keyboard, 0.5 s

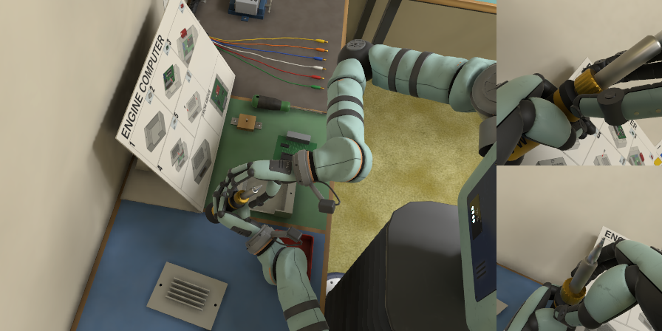R 37 745 367, -52 82 -26, -85 -45 28, 37, tips 13 15 104, 18 64 106, 3 64 105. L 10 774 413, -15 -24 96, 97 17 20, 0, tips 12 -43 99, 17 -32 100, 4 -37 102. Base. Camera 1736, 6 86 50, 100 -6 0

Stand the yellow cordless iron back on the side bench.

R> i4 q9 l2 x1 L> d1 s1
